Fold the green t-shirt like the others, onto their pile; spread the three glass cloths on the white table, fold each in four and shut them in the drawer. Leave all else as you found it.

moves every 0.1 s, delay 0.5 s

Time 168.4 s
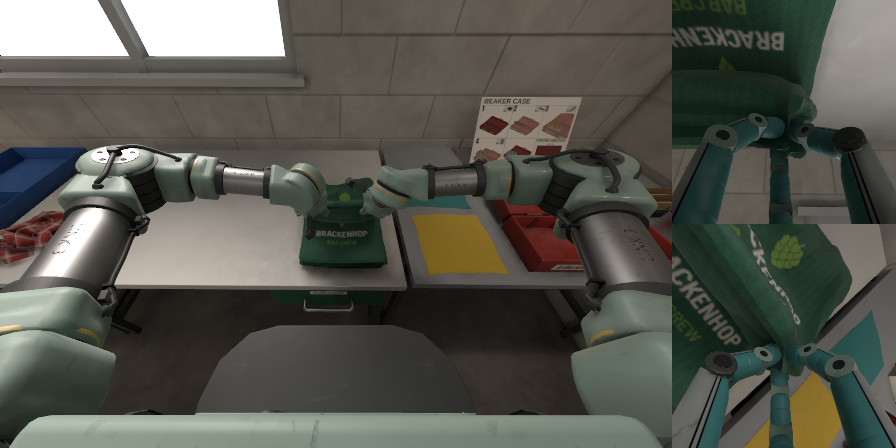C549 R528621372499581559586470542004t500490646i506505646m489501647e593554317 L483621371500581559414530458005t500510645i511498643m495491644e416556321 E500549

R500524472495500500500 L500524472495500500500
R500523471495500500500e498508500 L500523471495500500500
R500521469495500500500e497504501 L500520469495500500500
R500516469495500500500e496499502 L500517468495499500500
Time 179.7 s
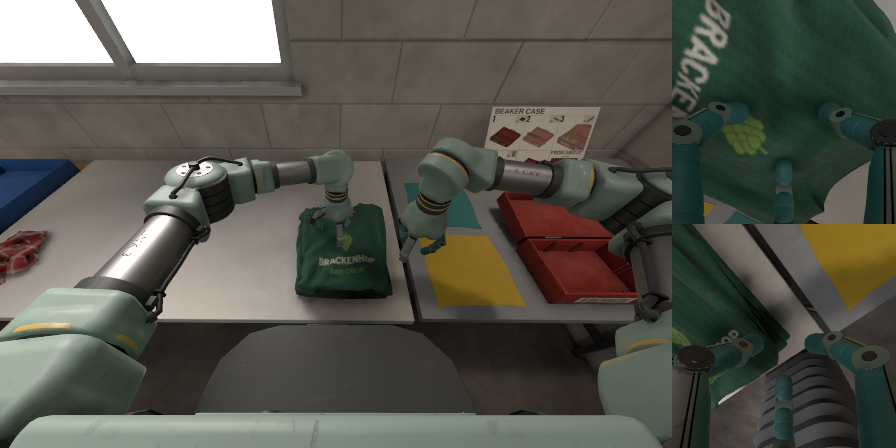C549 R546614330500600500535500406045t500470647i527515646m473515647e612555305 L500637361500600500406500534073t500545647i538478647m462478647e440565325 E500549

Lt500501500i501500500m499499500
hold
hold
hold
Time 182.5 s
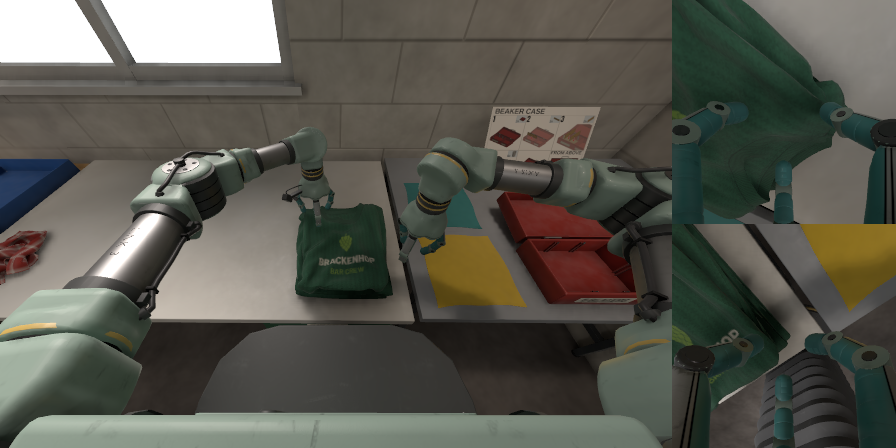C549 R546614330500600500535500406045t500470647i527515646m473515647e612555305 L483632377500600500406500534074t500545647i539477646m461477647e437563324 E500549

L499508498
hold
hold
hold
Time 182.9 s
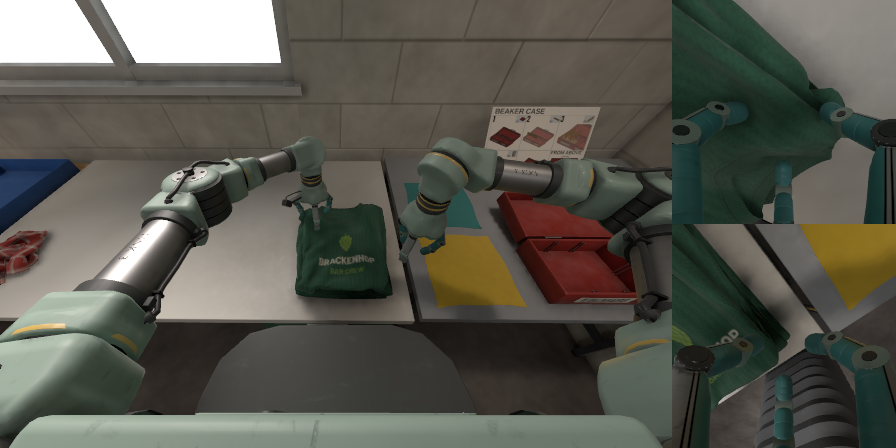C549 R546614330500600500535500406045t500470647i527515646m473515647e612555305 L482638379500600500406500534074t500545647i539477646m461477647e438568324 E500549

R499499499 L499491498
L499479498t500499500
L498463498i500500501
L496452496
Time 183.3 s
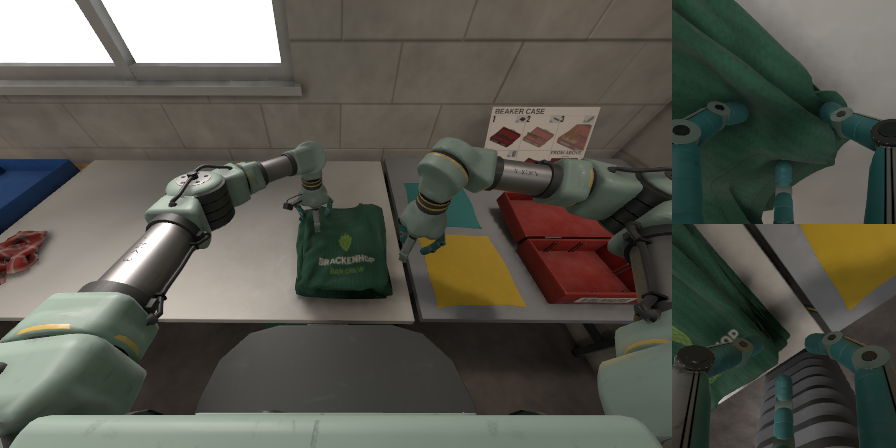C549 R546614330500600500535500406045t500470647i527515646m473515647e612555305 L482641379500600500406500534074t500545647i539478646m461477647e439570324 E500549

L486453485
L475462472e457474496
L465473462
L460480457i500500499
L458484455
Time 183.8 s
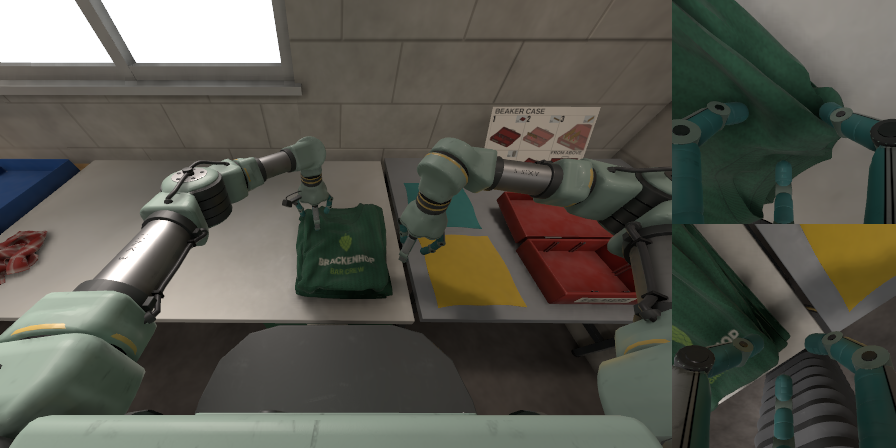C549 R546614330500600500535500406045t500470647i527515646m473515647e612555305 L482636378500600500406500534074t500545647i539477647m461477647e438567324 E500549

L458486454
L458487454
L459488454
L459489454
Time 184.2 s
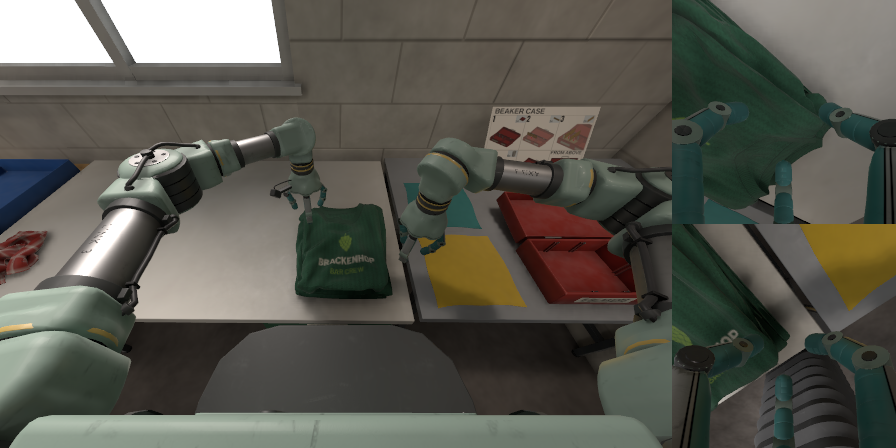C549 R546614330500600500535500406045t500470647i527515646m473515647e612555305 L476623372500600501406500534074t500545647i539477647m461477647e425558323 E500549

L460490455
L465491461
L472493469
L483495481
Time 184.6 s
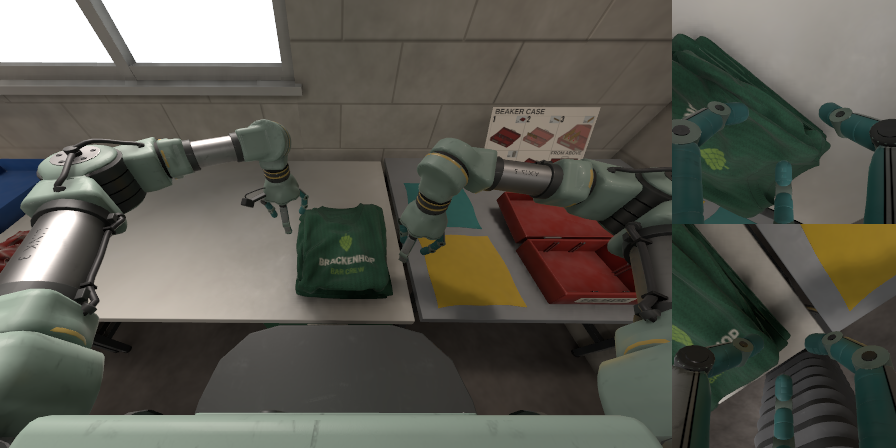C549 R546614330500600500535500406045t500470647i527515646m473515647e612555305 L462618356500600501406500534074t500545647i539478646m461477647e402553314 E500549

L492497490
hold
hold
hold
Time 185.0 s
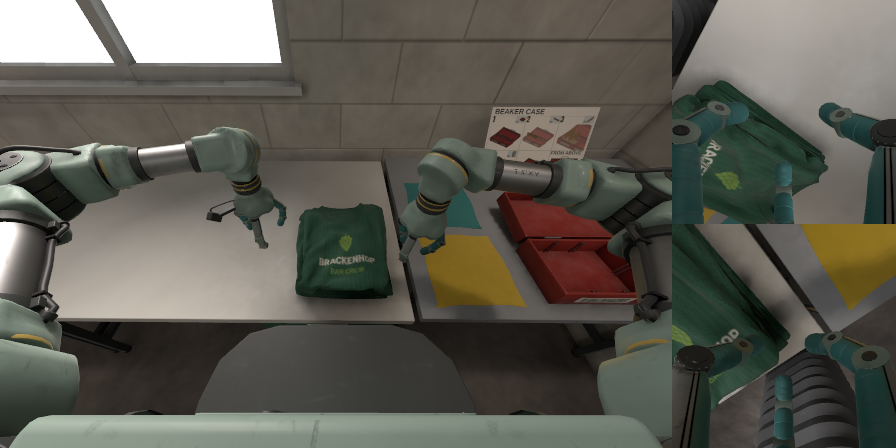C549 R546614330500600500535500406045t500470647i527515646m473515647e612555305 L450615343500600501406500534074t500545647i539478646m461477647e388550305 E500549

hold
B500501500
B500504500
B500508500
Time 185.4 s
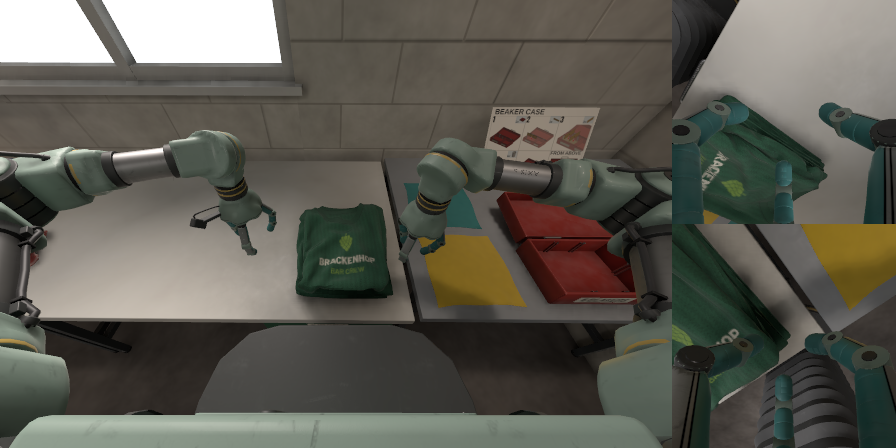C549 R546614330500600500535500406045t500470647i527515646m473515647e612555305 L447615340500600500406500534074t500545647i539478646m461477647e386550304 E500549

B500513500
B500518500
B500522500
B500526500
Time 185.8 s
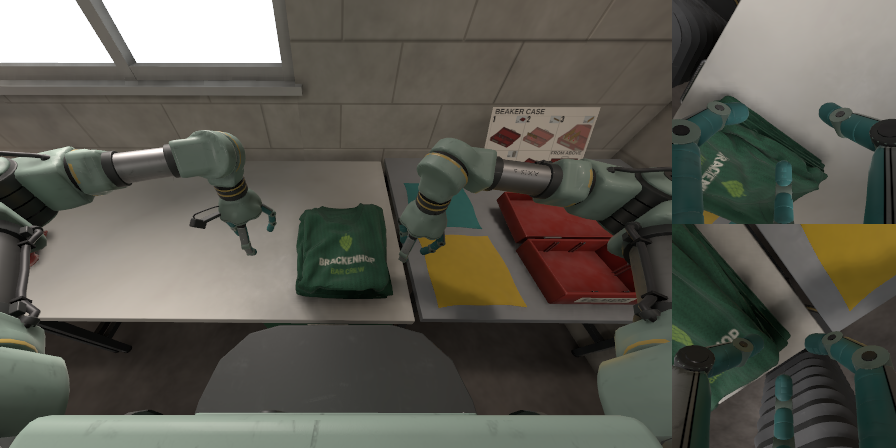C549 R546614330500600500535500406045t500470647i527515646m473515647e612555305 L446615340500600500406500534074t500545647i539478646m461477647e386550304 E500549

B500531500
B500535500
B500538500
B500542500
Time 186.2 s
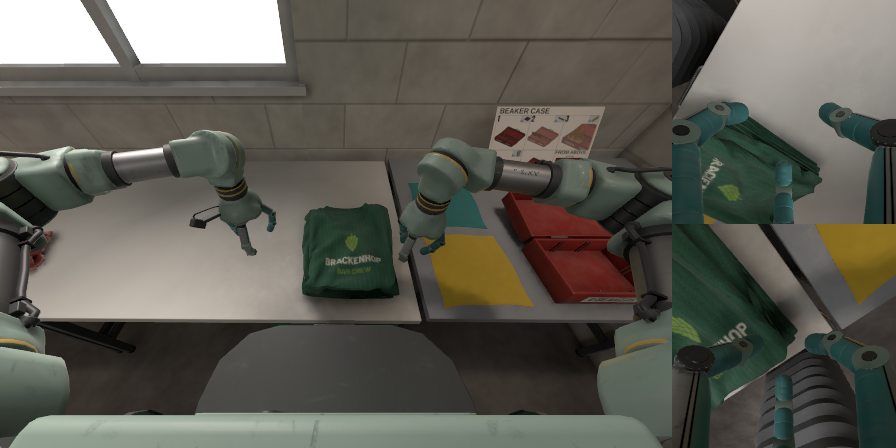C549 R546615330500600500535500406045t500470647i527515646m473515647e612555305 L446615340500600500406500534074t500545647i539478646m461477647e386550304 E500549

B500546500
B500549500
B500552501
B500556501
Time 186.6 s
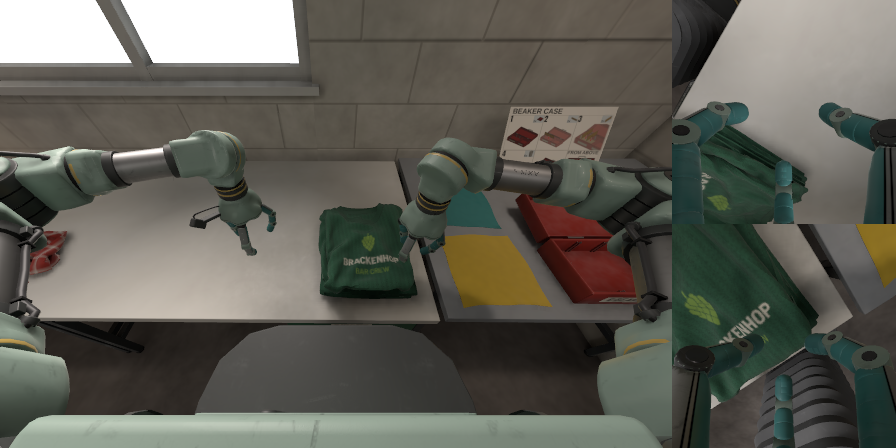C549 R546614330500600500535500406045t500470647i527515646m473515647e614555305 L446615340500600500406500534074t500545647i539478646m461477647e387550304 E500549

B500559500
B501561500
B501563500
L499499499 B500566500
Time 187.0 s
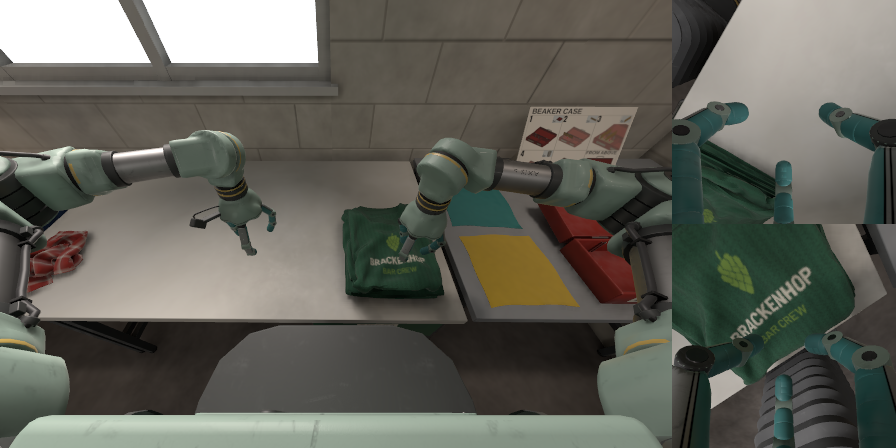C549 R546614330500600500535500406045t500470647i527515646m473515647e614555305 L446615340500600500406500534074t500545647i539478646m461477647e388550304 E500549

B500568500
B500569500
B500570500
B500571500
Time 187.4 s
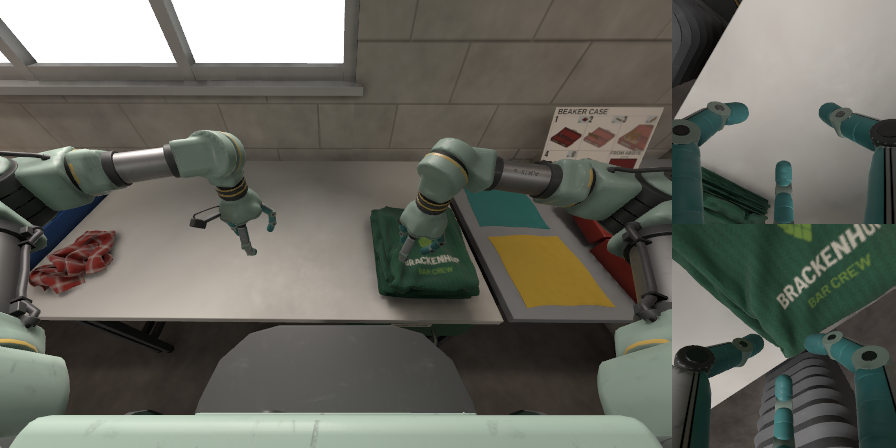C549 R546614330500600500535500406045t500470647i527515646m473515647e615555305 L446615340500600500406500534074t500545647i539478646m461477647e389550304 E500549

B500572501
B500572501
B500572500
B500572500
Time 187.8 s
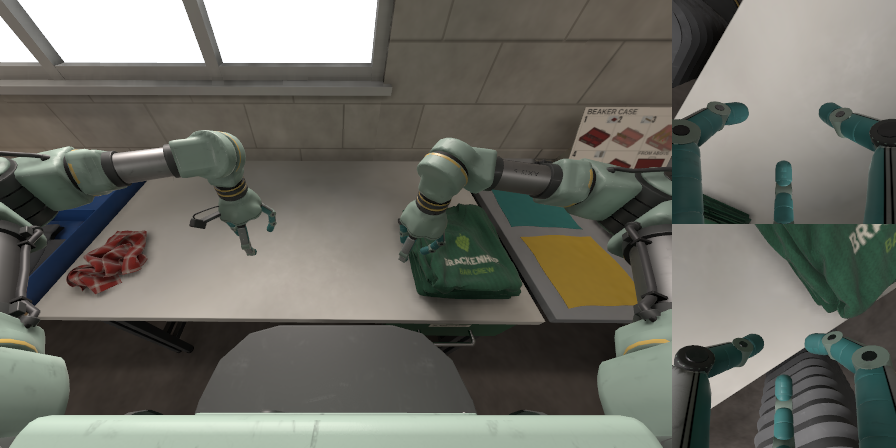C549 R546614330500600500535500406045t500470647i527515646m473515647e616555305 L446615340500600500406500534074t500545647i539478646m461477647e390550304 E500549

B500572500
B500572500
B500571500
B500569500
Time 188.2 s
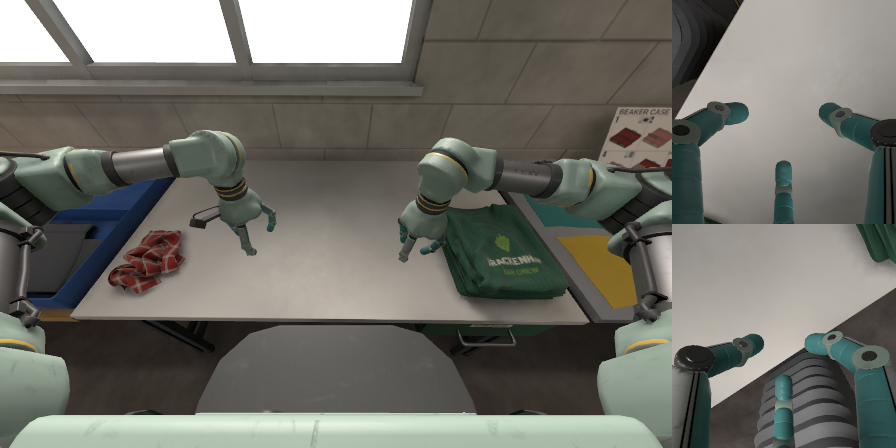C549 R546614330500600500535500406045t500470647i527515646m473515647e612555305 L446615340500600500406500534074t500545647i539478646m461477647e386550304 E500549

B500567500
B500566500
B500564501
B500561501
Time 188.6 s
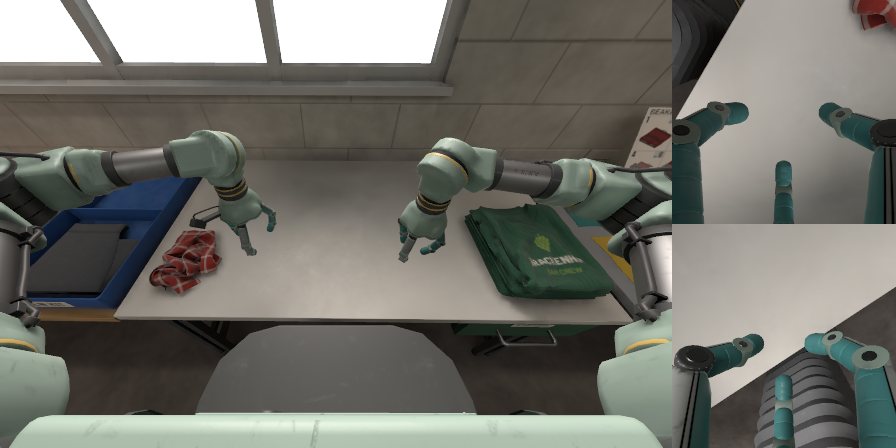C549 R546614330500600500535500406045t500470647i527515646m473515647e616555305 L446615340500600500406500534074t500545647i539478646m461477647e390550304 E500549

B500558500
B501556500
B501553500
B500550500
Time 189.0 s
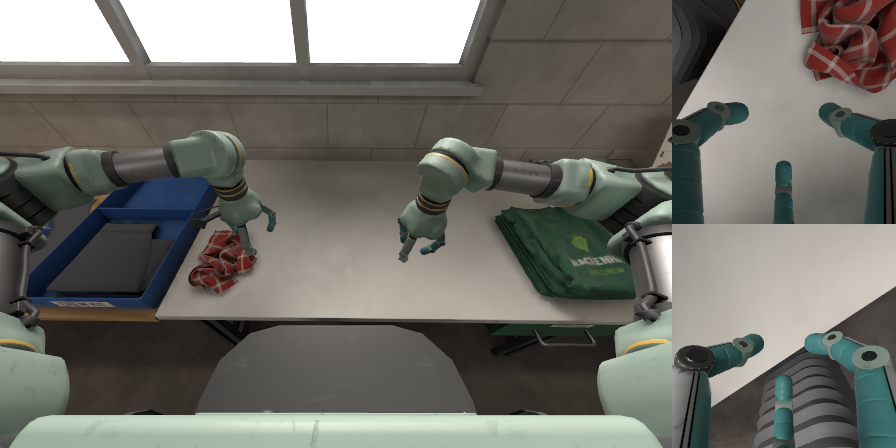C549 R546614330500600500535500406045t500470647i527515646m473515647e616555305 L446615340500600500406500534074t500545647i539478646m461477647e390550304 E500549

B500547500
B500543500
B500539500
B500535500
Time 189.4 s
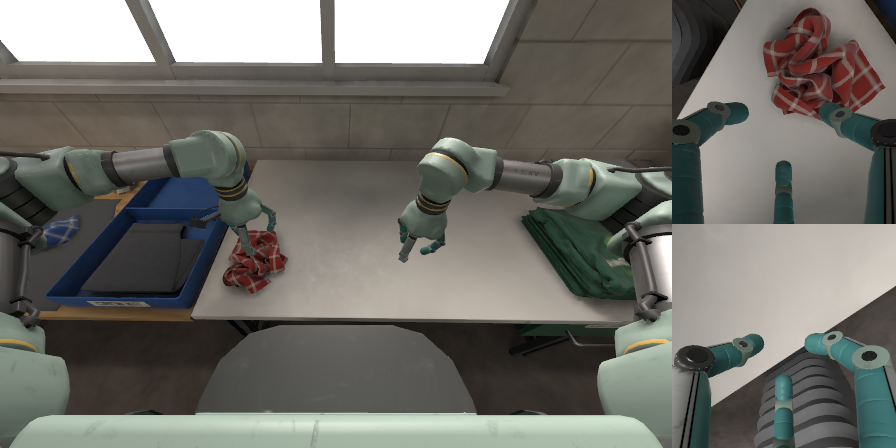C549 R546614330500600500535500406045t500470647i527515646m473515647e615555305 L447615340500600500406500534074t500545647i539478646m461477647e389550304 E500549

B500531500
B500527500
B500522500
B500518500
